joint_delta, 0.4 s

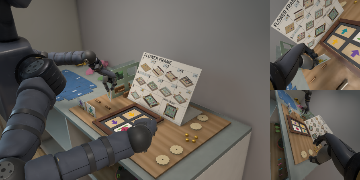R joints 113 136 -117 121 124 -57 -79, 292 -431 206, 37 17 -91, 61 69 38, 48, tips 15 15 125, 23 78 126, 6 78 125, -10 40 66, -21 39 60. L joints 56 38 -67 111 42 -76 47, 522 100 143, -8 3 -100, -94 33 8, 0, tips 15 -38 124, 24 -51 125, 7 -52 125, -10 -41 57, -22 -41 51. Torso joints 752. Base. Camera -170 -944 748, 58 69 -44, 75 -66 -5

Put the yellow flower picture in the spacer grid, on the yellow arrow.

Rt500500500i500500500m500499500r500500500l500500500 L532457483422609549301500t501489497i498506498m499504498r500499499l501500501 B500500500
